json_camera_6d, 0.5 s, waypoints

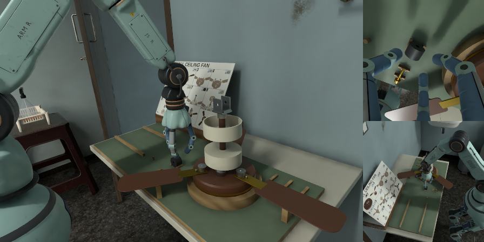R -8 97 758, 7 94 34, 64 22 -74, 49, tips 0 -46 147, 22 13 149, -22 12 149. Base. Camera 1198, -8 -93 -35
{"arm": {"position": [-0.008, 0.097, 0.758], "rotation": [0.767, -0.271, 0.581, 0.638, 0.223, -0.737], "gripper": 0.049, "thumb": [0.000, -0.046, 0.147], "index": [0.022, 0.013, 0.149], "middle": [-0.022, 0.012, 0.149]}, "base": [0.000, 0.000, 0.000]}

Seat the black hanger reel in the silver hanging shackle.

{"arm": {"position": [-0.007, 0.118, 0.765], "rotation": [0.767, -0.271, 0.581, 0.638, 0.223, -0.737], "gripper": 0.046, "thumb": [0.000, -0.050, 0.147], "index": [0.019, 0.010, 0.149], "middle": [-0.018, 0.010, 0.149]}, "base": [0.000, 0.000, 0.000]}
